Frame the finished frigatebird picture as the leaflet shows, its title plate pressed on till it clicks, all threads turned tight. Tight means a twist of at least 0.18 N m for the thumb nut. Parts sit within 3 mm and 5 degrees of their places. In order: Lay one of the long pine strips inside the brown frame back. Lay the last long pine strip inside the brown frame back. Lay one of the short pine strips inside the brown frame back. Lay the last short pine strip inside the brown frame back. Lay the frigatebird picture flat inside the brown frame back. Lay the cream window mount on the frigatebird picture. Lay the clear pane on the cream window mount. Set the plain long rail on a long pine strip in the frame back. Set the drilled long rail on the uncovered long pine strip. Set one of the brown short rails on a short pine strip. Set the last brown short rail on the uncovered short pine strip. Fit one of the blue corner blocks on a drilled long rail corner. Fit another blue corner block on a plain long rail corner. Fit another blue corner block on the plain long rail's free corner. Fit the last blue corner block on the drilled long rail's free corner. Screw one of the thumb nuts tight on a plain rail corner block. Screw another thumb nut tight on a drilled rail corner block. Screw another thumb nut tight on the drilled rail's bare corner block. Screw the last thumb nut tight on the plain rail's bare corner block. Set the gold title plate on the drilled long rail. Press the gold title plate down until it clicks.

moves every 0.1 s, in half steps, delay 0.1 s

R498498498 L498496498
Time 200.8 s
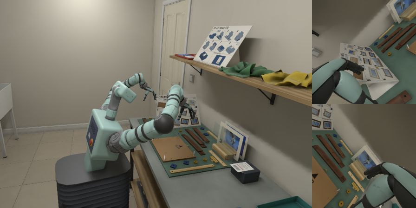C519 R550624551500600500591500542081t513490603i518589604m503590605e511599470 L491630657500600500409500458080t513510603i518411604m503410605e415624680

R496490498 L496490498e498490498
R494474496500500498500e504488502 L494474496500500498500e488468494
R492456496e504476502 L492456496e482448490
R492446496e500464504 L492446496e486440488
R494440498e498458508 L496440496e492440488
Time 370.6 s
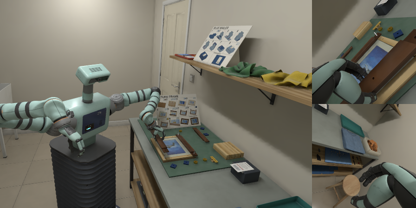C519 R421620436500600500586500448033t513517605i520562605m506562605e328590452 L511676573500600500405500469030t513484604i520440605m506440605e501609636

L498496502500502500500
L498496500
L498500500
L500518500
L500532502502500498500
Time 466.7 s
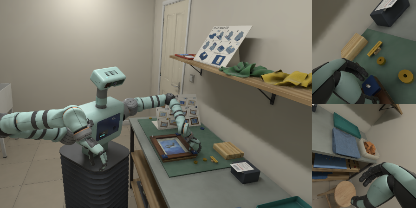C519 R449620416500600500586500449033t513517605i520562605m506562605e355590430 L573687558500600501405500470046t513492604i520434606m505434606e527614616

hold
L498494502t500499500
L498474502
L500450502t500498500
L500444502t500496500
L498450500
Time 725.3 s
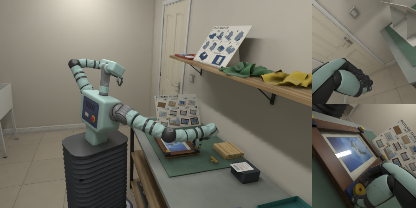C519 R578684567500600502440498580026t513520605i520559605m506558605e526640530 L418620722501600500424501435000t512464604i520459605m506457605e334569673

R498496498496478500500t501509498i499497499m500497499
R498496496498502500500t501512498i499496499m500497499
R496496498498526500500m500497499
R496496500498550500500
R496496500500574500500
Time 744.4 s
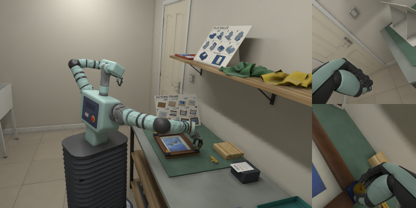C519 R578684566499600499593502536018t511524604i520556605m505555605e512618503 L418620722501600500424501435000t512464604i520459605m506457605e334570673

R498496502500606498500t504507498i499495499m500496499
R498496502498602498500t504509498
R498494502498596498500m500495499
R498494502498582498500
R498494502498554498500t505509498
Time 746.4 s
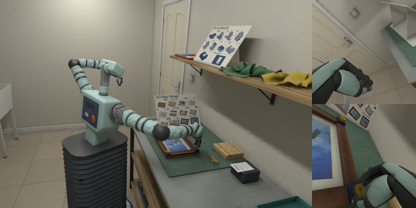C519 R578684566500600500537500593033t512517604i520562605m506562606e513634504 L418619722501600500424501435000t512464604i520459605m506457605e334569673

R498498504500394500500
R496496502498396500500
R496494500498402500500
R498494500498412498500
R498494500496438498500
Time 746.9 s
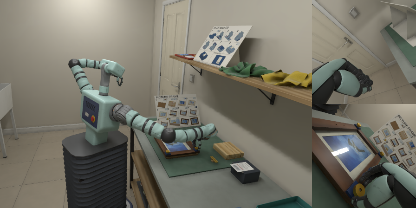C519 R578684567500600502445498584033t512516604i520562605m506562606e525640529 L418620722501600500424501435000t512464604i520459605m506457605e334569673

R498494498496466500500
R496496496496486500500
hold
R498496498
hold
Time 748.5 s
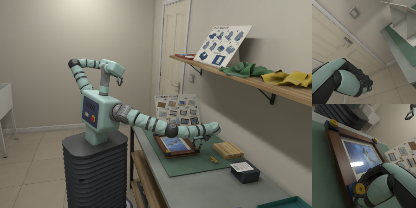C519 R578685567500600500428500569022t512521605i520556605m506555606e527639535 L418620722501600500424501435000t512464604i520459605m506457605e334569673

Rt501505499i500498500m500496499
Rt501515496i499495498m499493497
R498498500t502524492i498492497m499489495
Rt502525491i498491497m499488495
Ri499490497m500487495
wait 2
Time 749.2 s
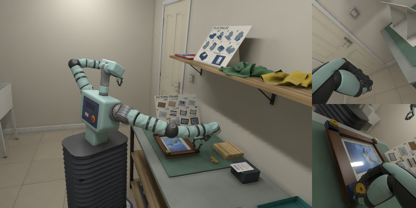C519 R578685567500600500428500569017t513523604i521553605m506554606e527639535 L418619722501600500424501435000t512464604i520459605m506457605e334569673

hold
R496496500500512500500
R496496500500526500500
R496496500500546500500
R498496500502562498500
R498496500502570498500
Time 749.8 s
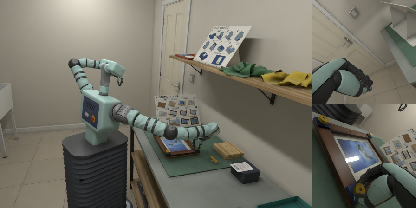C519 R578685567500600499448500585017t510523604i521552605m507554606e523640524 L418619722501600500424501435000t512464604i520459605m506457605e334569673

R498496500500572500500
R498496500500572500500t508524491m498486493
R498496502502572498500
R500496502502572498500
R500496500502572500500t510524491i497492497m499487494
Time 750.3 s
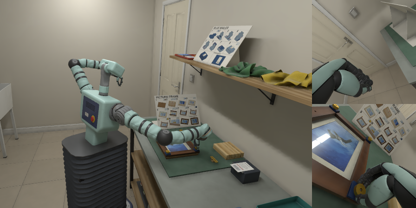C519 R578685567500600499513501599016t508524604i521552605m505553605e514636506 L418619722501600500424501435000t512464604i520459605m506457605e334569673

R498496500502574500500
R498496500500570500500t512523492e486430478
R496496502502552500500
R496494502502534498500
R496494502500520500500t515523492i498490497
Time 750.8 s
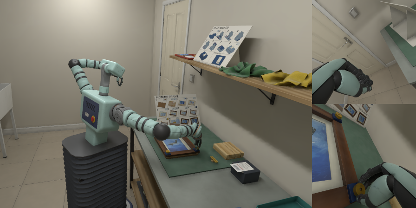C519 R578685567500600500565500576015t506525603i520553605m505553605e511622501 L418619721501600500424501435000t512464604i520459605m506457605e334569673

R496496502500508500500
hold
Rt517524491
R496496500500502500500
R496496500500512500500
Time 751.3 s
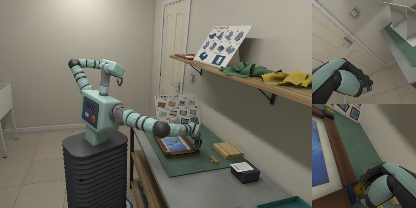C519 R578685567500600500569499573015t506525604i520552605m505553605e511621501 L418619721501600500424501435000t512464604i520459605m506457605e334569673

R496496500500528500500
R496496500498550502500t517523491i497490496
R496496502498568502500
R498496502500576500500
R498496500500574498500
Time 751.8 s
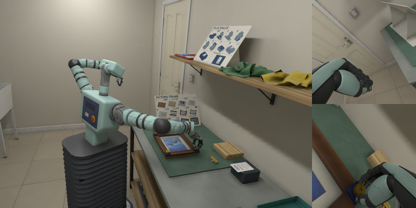C519 R578685567499600500594501533016t508525604i519553605m505553605e512618503 L418619721501600500424501435000t512464604i520459605m506457605e334569673

R498496500500558498500
R498494502500540498500
R498494502500522500500
Rt513523490i498483494m500495498
R498494500498502500500t507519492m500498500
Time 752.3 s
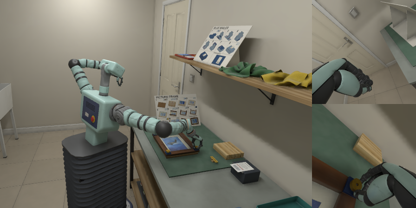C519 R578685567500600501600500503008t516529603i519556605m504541600e514623505 L418620722501600500424501435000t512464604i520459605m506457605e334569673

hold
Rt506517493
Rt505512496i499489497m500500501
R498484502t502504499i500496499m500501500
R496472502t497495501i501506501
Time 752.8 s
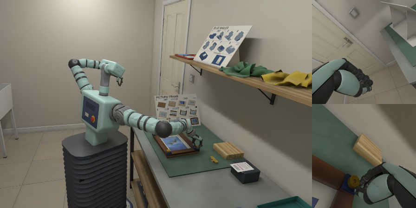C519 R578684567500600500600500502000t520537601i518548603m504541601e514622505 L418619721501600500424501435000t512464604i520459605m506457605e334569673

R496468500t496489502i501511502m500505500
R496472498t496489502i501509501m500510502
R498482498t497492502i501503501m501512504
Rt497495501i501499500m501510503
Rm501506503
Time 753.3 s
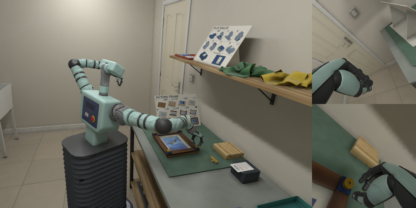C519 R577679567500600500600500502019t514524604i520558606m505553604e513618505 L418620722501600500424501435000t512464604i520459605m506457605e334569673

Rm500504501
Rm500502501
hold
R498490498
R498476498
R498474498
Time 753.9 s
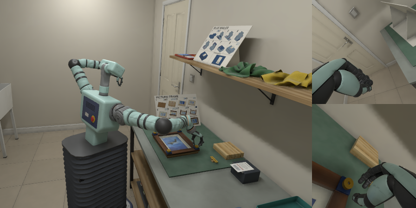C519 R577678567500600500600500502021t513523604i520557605m505556605e513617505 L418620722501600500424501435000t512464604i520459605m506457605e334569673

hold
hold
hold
B498498502
B494492507
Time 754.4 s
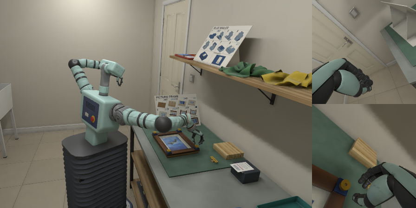C519 R577675567500600500600500502021t513523604i520557605m505556605e513616505 L418620722501600500424501435000t512464604i520459605m506457605e334569673

B487484515
R498496492 B480476524
B474468531
B470461537
B466456542
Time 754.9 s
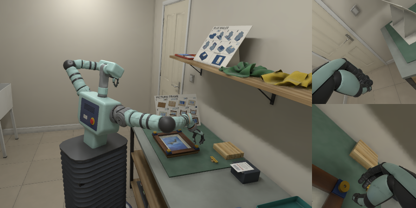C519 R579675566500600499599500511021t513523604i520557605m505556605e522615497 L407620707501600500430501429000t512464604i520459605m506457605e327569647

B462452545
B460449548
B460447549
B461448549
B462450547
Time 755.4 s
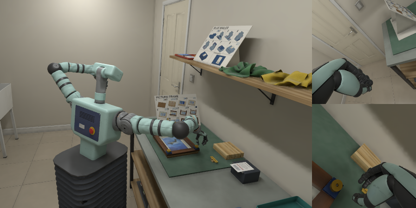C519 R584675563500600500596500528021t513523604i520557605m505556605e541616486 L390620671501600501443501418000t512464604i520459605m506457605e322569598

B464453544
B467458540
B472465534
B478472527
B484480519
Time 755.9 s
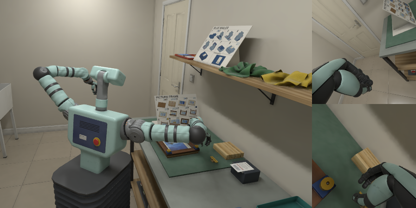C519 R590675561500600500591500542021t513523604i520557605m505556605e556616480 L382619639500600501456501410000t512464604i520459605m506457605e324569560

B490488512
hold
hold
hold
hold
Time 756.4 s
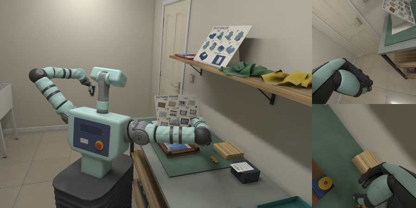C519 R590675562500600500589500545021t513523604i520557605m505556605e559616479 L380620634501600501459501409000t512464604i520459605m506457605e325569554

hold
R504498492500490500500t499498500i500501500m500502500
R506500490500480500500t499492500i500507500m500507500
R508500490500472500500t500487500i500512500m500513500
R508500488500466500500t500483500i500516500m500517500
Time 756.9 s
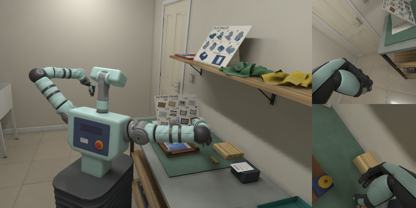C519 R591676561500600500584500554029t513519604i520561605m505560605e558612477 L380619633500600501459501409000t512464604i520459605m506457605e325569554

R510502488500464500500t500481500i500518500m500518500
R510502488500464500500t500481500i500516500m500518500
R510500486500464500500t500487500m500512500
R512500486500464500500i500506500
R512502486500464500500
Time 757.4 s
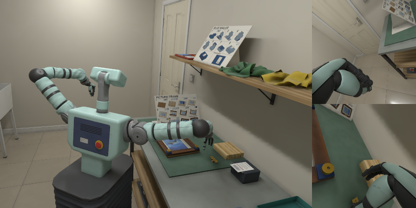C519 R594677558500600499561500579078t513494604i520583605m505585606e556604476 L380620634500600501459501409000t512464604i520459605m506457605e325569554

R510502486500464500500
R510500486500464500500
R510500488500464500500
R510502488500464500500
R510500486500462500500
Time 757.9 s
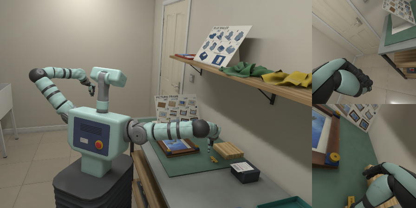C519 R598678555500600499532500595080t513493604i520585606m505586605e556609475 L380620634501600501459501409000t512464604i520459605m506457605e325569554

R510500486500462500500
R510502486500464500500
R510502488500464500500
R510500488500464498500
R510500488500464498500
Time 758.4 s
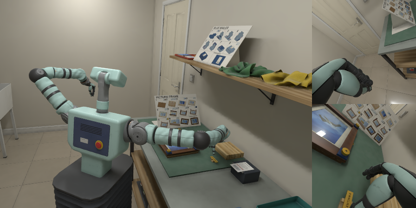C519 R602679552500600500497500600080t513493604i520585606m505586605e558624475 L380619634500600501459501409000t512464604i520459605m506457605e325569554

R510500488500466500500
R506500490500472500500
R504500492500480500500
R500498494498490500500
R498496498
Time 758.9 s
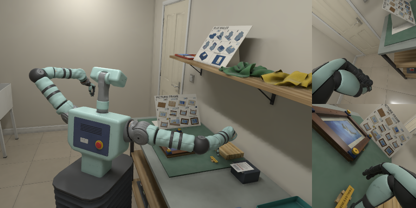C519 R604680550500600500471500596080t513493604i520585606m505586605e559631480 L380620634500600501459501409000t512464604i520459605m506457605e325569554

hold
hold
R500518496
R502538492502498498500
R502542492
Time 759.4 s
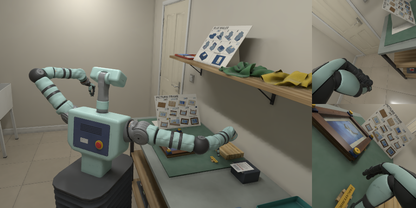C519 R604684550500600500471500596080t513493604i520585606m505586605e559633481 L380620634500600501459501409000t512464604i520459605m506457605e325569554

R502540494
R500538496
R498530498
R498516500
hold
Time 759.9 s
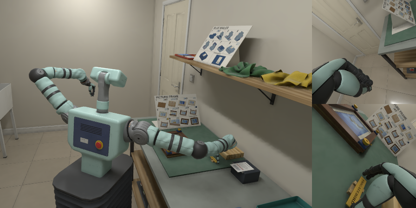C519 R605694549500600500470500595080t513493604i520585606m505586605e559639482 L380620634500600501459501409000t512464604i520459605m506457605e325569554

hold
hold
R498494498
hold
hold
R496496498
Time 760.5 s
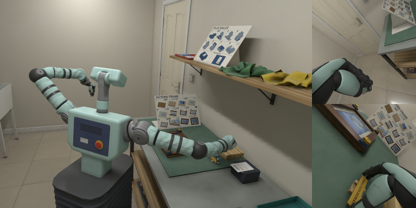C519 R605694549501600500470500595080t513493604i520585606m505586605e559639482 L380619634500600501459501409000t512464604i520459605m506457605e325569554

hold
R498496498
Rt500503500i500498500m500498500
Rt500505500i500496500m500496500
Rt500505500m500496500
Rt500504500i500496500m500495500
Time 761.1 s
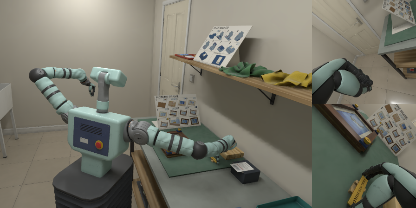C519 R605694549501600500470500595072t513497605i520581606m505582605e559639482 L380620634500600501459501409000t512464604i520459605m506457605e325569554

Rt500505500i500496500m500495500
Rt500505500m500495500
Rt500501500i500501500m500500499
Rt500506501i499499500m500498500
Rt500511501i499496501m500496500
Rt500515501i499493501m500493500
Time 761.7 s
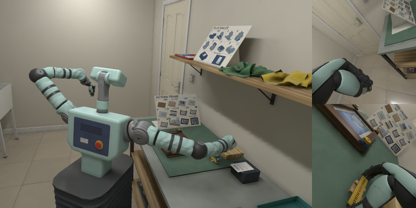C519 R605694549501600500470500595067t513500605i520580606m505580605e559639482 L380620634500600501459501409000t512464604i520459605m506457605e325569554

hold
Rm500492500
Ri500493500
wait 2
R498468498
R498436498
R496412498e506448492
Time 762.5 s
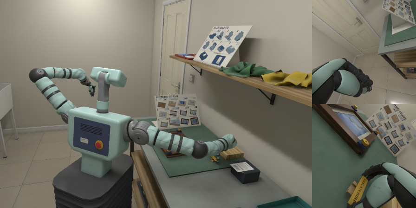C519 R605688549501600500470500595065t513501605i520579605m505579605e559635481 L380619634500600501459501409000t512464604i520459605m506457605e325569554

R490406500e504442490
R462438509e498464478
R428478521e494482468
R410496531e492480468
R403500539500498502500e494478480
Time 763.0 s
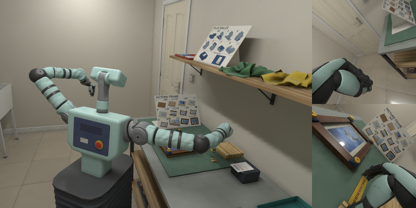C519 R592676553501600500470500595065t513501605i520579605m505579605e558625474 L380619634500600501459501409000t512464604i520459605m506457605e325569554

R401502541e496480492
R401502543502498500500e498482496
R401500543502498500500e502484508
R401500541e504488514
R401502541502498502500e506496518
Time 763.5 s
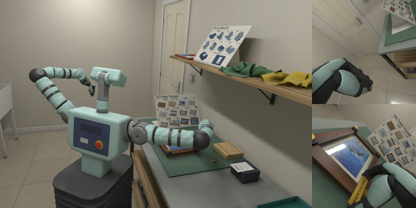C519 R566677565501600499469501595065t513501605i520579605m505579605e558619474 L380620634500600501459501409000t512464604i520459605m506457605e325569554

R401500541e510512526
R403500543502498502500e512524530
R403500543e509536538
R403502543500498500500
R403498543500496500500
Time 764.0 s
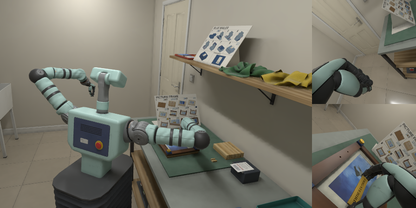C519 R540678576501600500467501595065t513501605i520579605m505579605e560626483 L380619634500600501459501409000t512464604i520459605m506457605e325570554

R401502541
R405500539
R424498533
R444498523502498500500
R470498510
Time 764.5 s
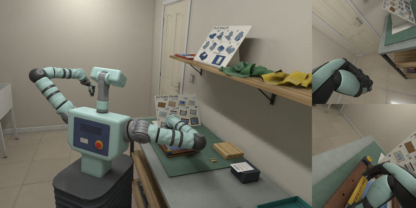C519 R518679586501600500466501594065t513501605i520579605m505579605e560638500 L380620634500600501459501409000t512464604i520459605m506457605e325569554

hold
hold
hold
hold
hold
R500498500
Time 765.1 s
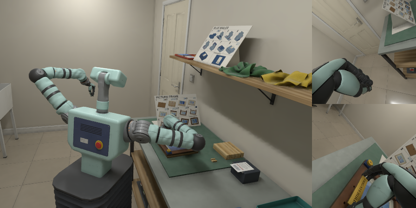C519 R517679586501600500465500594065t513501605i520579605m505579605e560638500 L380620634501600501459501409000t512464604i520459605m506457605e325570554

hold
R500498498
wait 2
R500516498
R500534498
R500532498
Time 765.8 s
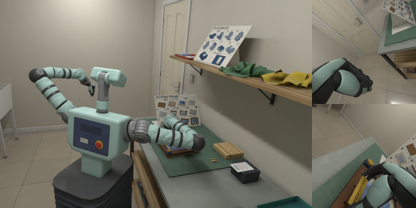C519 R517682587501600500465500594065t513501605i520579605m505579605e560641500 L380620634501600501459501409000t512464604i520459605m506457605e325570554

R500520498
R500510498500502500500
R498504498
R498500498
R500500498
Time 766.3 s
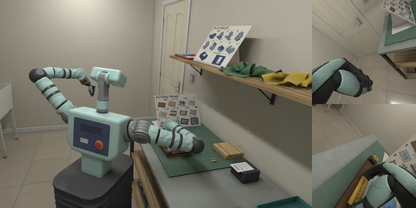C519 R517687587501600500466500594065t513501605i520579605m505579605e559643500 L380620634501600501459501409000t512464604i520459605m506457605e325570554

R502498498
R502498496
R502498500
R500498502
R496498500
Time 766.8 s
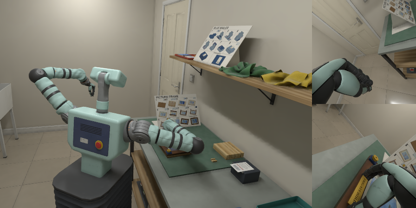C519 R517687587501600500466500594065t513501605i520579605m506579605e559643500 L380620634501600501459501409000t512464604i520459605m506457605e325570554

R496498498
R496498496
R498498494
R502498496
hold
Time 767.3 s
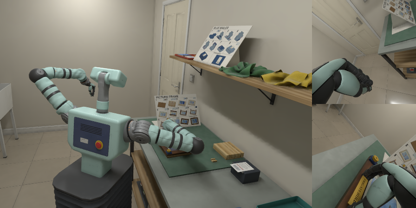C519 R517687586501600500466500594065t512501605i520579605m505579605e559643499 L380620634501600501459501409000t512464604i520459605m506457605e325570554

R502500498
R500502500
hold
hold
hold
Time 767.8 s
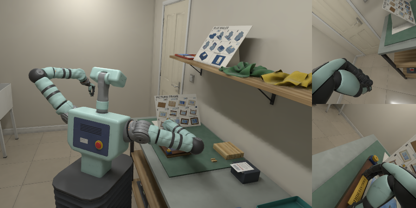C519 R517687586501600501466500594065t512501605i520579605m506579605e559643500 L380620634501600501459501409000t512464604i520459605m506457605e325570554

R500498500500500500500
hold
R500498498
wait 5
Rt501509500i500496501m499495500
Rt500503500i500499500m500499500
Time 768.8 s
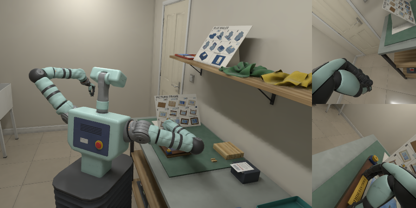C519 R517687587501600501466499594065t513501605i520579605m505579605e559643499 L380620634501600501459501409000t512464604i520459605m506457605e325570554

Rt500499500i500501500m500501500
Rt500499500i500501500m500502500
Rt500498500i500502500m500502500
Rt500498500i500503500m500503500
Rt500496500i500504500m500505500
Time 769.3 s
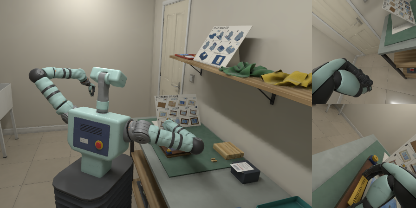C519 R517687586501600501466500594070t513498605i520581605m505580605e559643499 L380620634501600501459501409000t512464604i520459605m506457605e325570554

Rt500498500m500505500
Rm500505500
hold
hold
hold
R500488500
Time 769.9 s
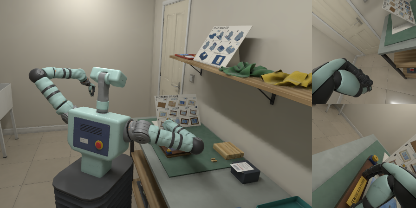C519 R517687586501600501466500594077t513496605i520585605m505586605e559643499 L380620634501600501459501409000t512464604i520459605m506457605e325570554

R500482500498500502500
R498486498t500499500i500501500m500499500
Rt500498500
hold
Rm500499500
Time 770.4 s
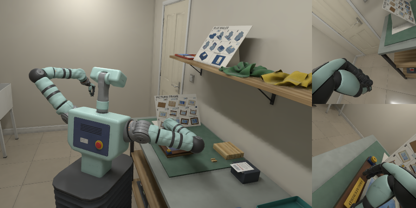C519 R517685587500600500466500594079t513494605i520586605m505586605e560642500 L380620634501600501459501409000t512464604i520459605m506457605e325570554

Rt500503500i500497500m500497500
Rt500509500i500491500m500491500
Rt500511500i500488500m500487500
Rt500510500i500489500m500488500
Rt500504500i499500500m500497500
Rt500505500i499497500m500497500
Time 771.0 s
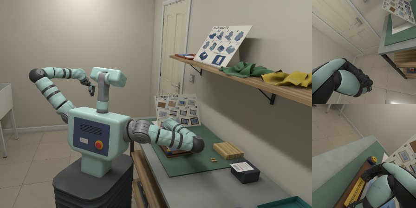C519 R517685587500600500466500594055t513505605i520573605m505573605e560642500 L380620634501600501459501409000t512464604i520459605m506457605e325570554

Rt500501500i500498500m500498500
Rt500503500m500496500
Rt500499500i501500500m500499500
Rt500505500i500498500m500498500
Rt500501500
Rt500501500i500499500
Rt500507499i500496499m500495499
Rt500501500i500499500m500499500
